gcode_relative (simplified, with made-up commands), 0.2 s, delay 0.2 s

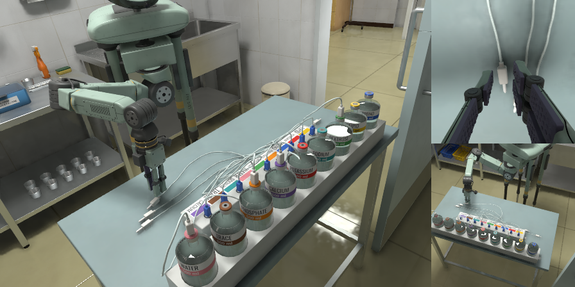R 669 -107 57, 4 -6 -100, 83 55 0, 26. Base. Camera 1464 -99 666, -82 21 -53, 31 94 -12

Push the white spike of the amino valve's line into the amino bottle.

G91 G1 X0.8 Y-1.6 Z-14.2 A0.0 B-0.1 C0.9 S25.9
